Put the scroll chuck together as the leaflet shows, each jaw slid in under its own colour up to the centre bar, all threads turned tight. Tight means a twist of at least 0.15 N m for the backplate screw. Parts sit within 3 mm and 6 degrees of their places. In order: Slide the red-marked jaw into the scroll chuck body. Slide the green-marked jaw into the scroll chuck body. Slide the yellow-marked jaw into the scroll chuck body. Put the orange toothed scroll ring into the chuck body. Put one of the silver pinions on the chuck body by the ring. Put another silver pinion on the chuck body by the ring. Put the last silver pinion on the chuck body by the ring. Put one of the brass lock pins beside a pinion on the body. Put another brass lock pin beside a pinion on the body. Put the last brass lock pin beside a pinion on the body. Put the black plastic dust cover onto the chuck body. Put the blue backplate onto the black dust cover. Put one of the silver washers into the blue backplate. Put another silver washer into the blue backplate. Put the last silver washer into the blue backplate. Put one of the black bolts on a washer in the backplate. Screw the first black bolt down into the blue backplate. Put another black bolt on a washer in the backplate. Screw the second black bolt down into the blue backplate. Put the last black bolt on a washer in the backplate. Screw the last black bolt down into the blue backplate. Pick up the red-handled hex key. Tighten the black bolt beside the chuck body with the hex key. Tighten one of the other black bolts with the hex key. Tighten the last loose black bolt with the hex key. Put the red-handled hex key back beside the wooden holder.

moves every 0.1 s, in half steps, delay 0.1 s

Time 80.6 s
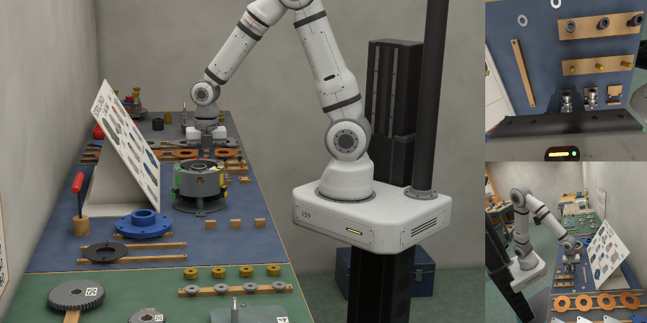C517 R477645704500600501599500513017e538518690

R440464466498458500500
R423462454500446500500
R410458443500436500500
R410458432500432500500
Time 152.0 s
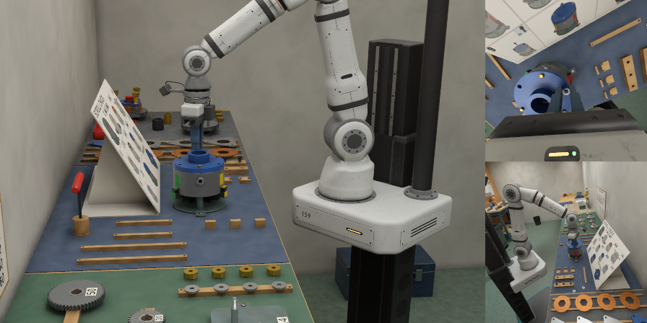C517 R474619668499600500524500597015e553513679

R500508500
R500510500
R500508500
R500506500
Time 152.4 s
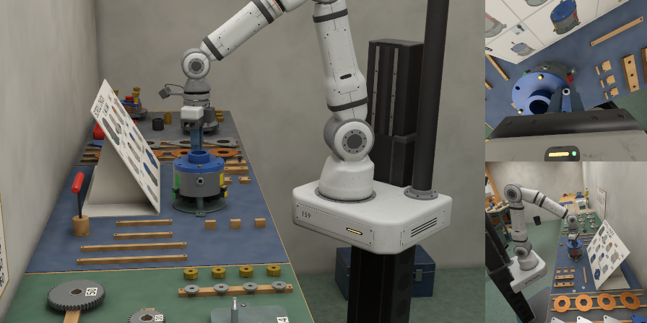C517 R474621668500600500524500597015e552513678

R500500500
hold
hold
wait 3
R500500500498500500510
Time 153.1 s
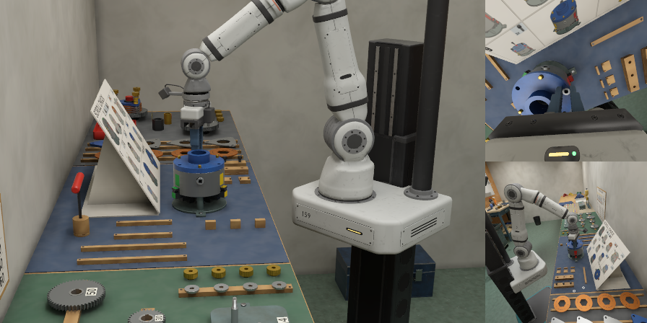C517 R474621668500600500524500597015e552513678

R500500500498500500507
hold
hold
R500496500
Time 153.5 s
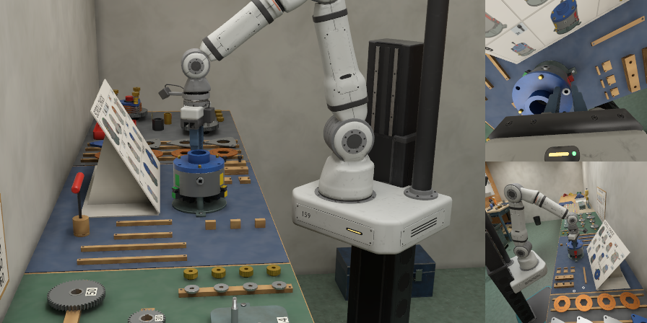C517 R474621668500600499524501597022e552513679

R500486500
R500472500
R500462502
R497462510
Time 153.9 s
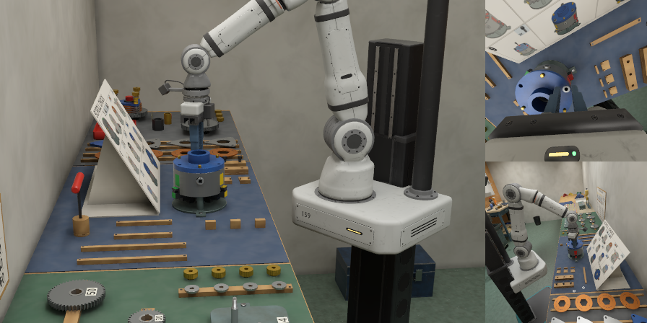C517 R474617668500600499524501597022e553513679

R492476529500504500500
R487496553500506498514
R480514580500506498500
R474528600500508500500
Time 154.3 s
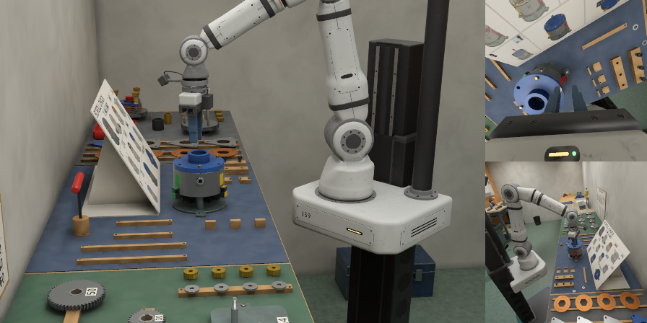C517 R472614678501600499527501596023e553513681

R472542611502510500500
R474554614502510500500
R474564612502510500500
R475570608500510500500
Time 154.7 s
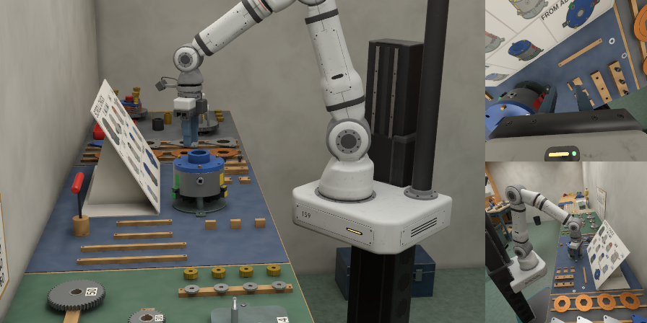C517 R466624700501600499533500594036e543516687

R475572606500510500500
R475572604502510500500
R476566600502508502500
R479558588502506502500
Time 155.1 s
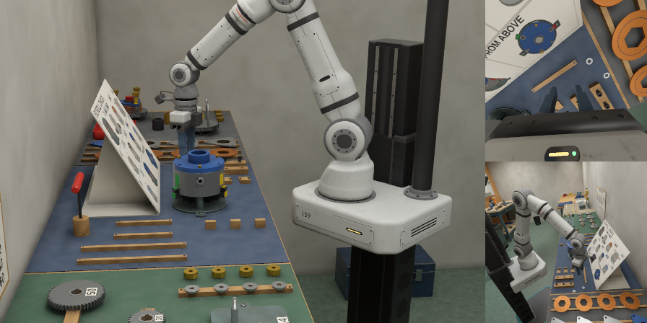C517 R462638721501600499540501592036e529522697

R483546572502506500500
R487536555502504500500
R491524537
R493514523
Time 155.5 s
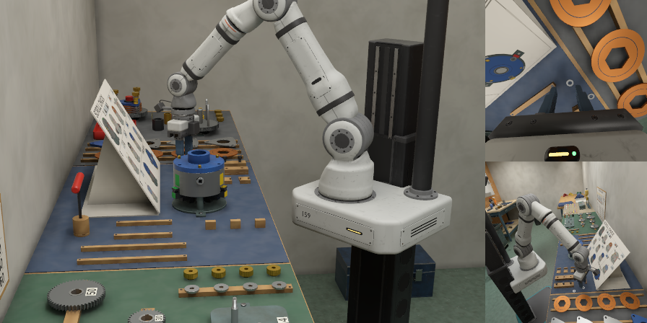C517 R459645732501600499542500591036e523527703

hold
hold
hold
hold
hold
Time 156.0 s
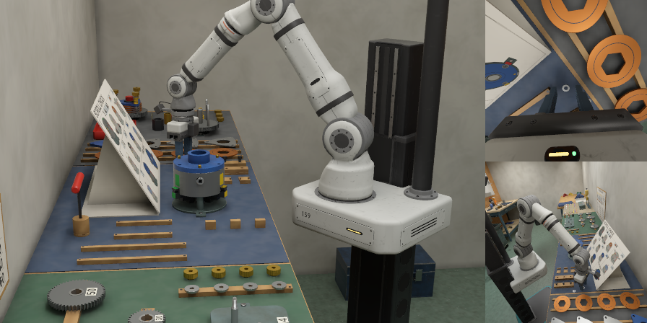C517 R458647734500600500542500591036e522528705

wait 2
R500500500500500500490
R500504500
R500506500
R498510500
R498510500500500502500
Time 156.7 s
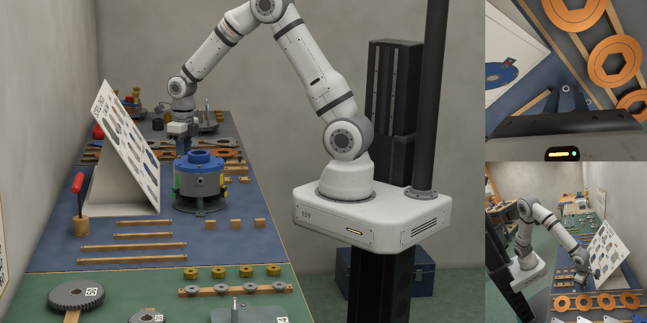C517 R458647734500600500542500591026e522528705

R500510500
R502510500
R500510500
R498508500
